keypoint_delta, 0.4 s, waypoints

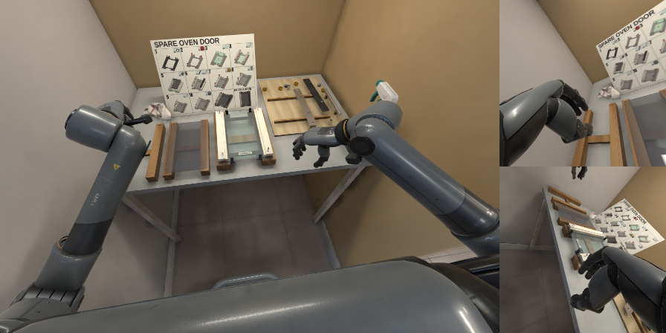R 181 470 357, 0 100 0, -80 1 60, 43, tips 17 17 124, 26 76 125, 6 77 125, -15 76 121. L -359 404 428, -10 94 34, 50 34 -79, 26, tips 16 -26 124, 25 -68 125, 6 -68 125, -13 -40 67. Base. Camera 568, 0 82 57, 100 0 0

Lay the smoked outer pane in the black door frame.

R500500500504500497497500503t500500500i500500500m500500500r501499500 L508544427444443608454411574t500500500i500500500r500500500 B500500500
